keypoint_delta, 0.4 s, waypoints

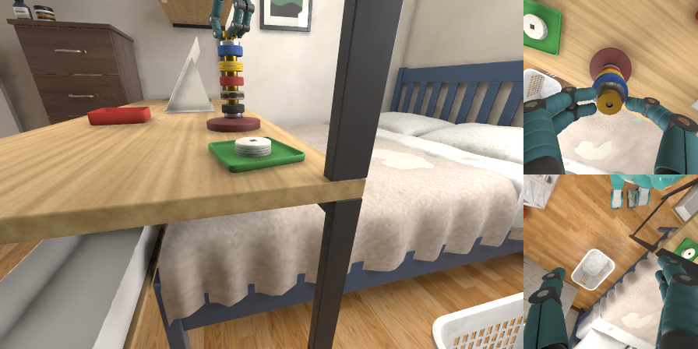R 270 -256 20, 0 100 0, -83 0 56, 126, tips 0 -75 146, 12 74 147, -12 74 147. L -75 -95 576, -1 100 -1, -65 1 76, 36, tips 0 27 129, 12 -26 130, -12 -26 130. Base. Head 34 23. Camera 107, 0 39 92, 100 0 0

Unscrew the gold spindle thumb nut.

R500500500 L503500500548500518447499485t500500500i500500500m500500500 E499500
